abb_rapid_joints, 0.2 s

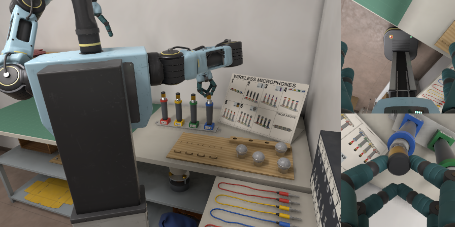R joints 93 69 -101 83 -101 80 111, 513 -485 993, 8 -22 -97, 8 97 -21, 17, tips 19 -16 130, 19 17 131, -19 4 126, -19 -6 127. L joints 144 0 -128 51 -28 103 -51, 482 38 1338, 0 0 -100, 0 -100 0, 112, tips 19 66 131, 19 -66 131, -19 -66 131, -19 66 131. Torso joints 766. Base. Camera -713 -133 1441, 91 -11 -40, -14 -99 -6
T_ROB_R: MoveAbsJ [92.7,68.9,-101.4,83.2,-101.5,80.1,110.6], vmax, fine, tool0;
T_ROB_R: g_MoveTo 17.1;
T_ROB_R: Set_thumb [19.0,-15.9,129.9];
T_ROB_R: Set_index [18.6,17.4,131.0];
T_ROB_R: Set_middle [-18.6,3.7,126.1];
T_ROB_R: Set_ring [-18.6,-5.6,126.5];
T_ROB_L: MoveAbsJ [144.0,-0.4,-128.1,50.6,-28.2,103.3,-51.0], vmax, fine, tool0;
T_ROB_L: g_MoveTo 111.7;
T_ROB_L: Set_thumb [18.6,66.1,131.0];
T_ROB_L: Set_index [18.6,-66.1,131.0];
T_ROB_L: Set_middle [-18.6,-66.1,131.0];
T_ROB_L: Set_ring [-18.6,66.1,131.0];
Set_torso [766.3];
Set_base [0.0,0.0,0.0];

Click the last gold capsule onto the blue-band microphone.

T_ROB_R: MoveAbsJ [92.3,68.8,-101.5,83.0,-101.6,79.5,110.5], vmax, fine, tool0;
T_ROB_R: g_MoveTo 2.4;
T_ROB_R: Set_thumb [18.9,15.9,111.0];
T_ROB_R: Set_index [18.6,-29.5,94.5];
T_ROB_R: Set_middle [-18.6,-27.0,100.7];
T_ROB_R: Set_ring [-18.6,26.3,101.1];
